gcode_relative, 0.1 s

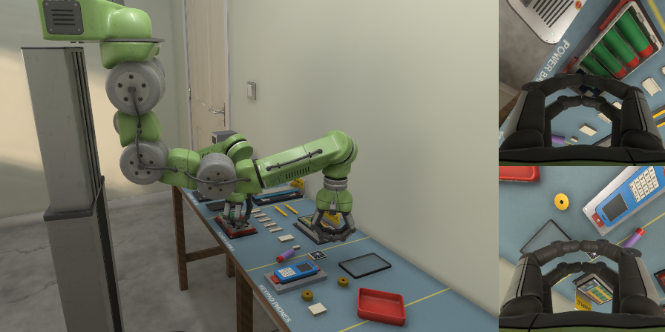R 545 -274 90, 0 0 -100, -88 48 0, 0, tips 18 -8 130, 18 5 130, -18 6 130, -18 -7 130. L 348 -20 35, 1 2 -100, 64 77 2, 0, tips 18 7 130, 18 -5 130, -18 -6 131, -18 6 130. Base. Camera 115 -1043 580, 24 92 -32, 97 -26 0

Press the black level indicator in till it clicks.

T2 G91 G1 X1.0 Y-0.8 Z-0.1 A0.1 B0.1 C-3.9 S0.0
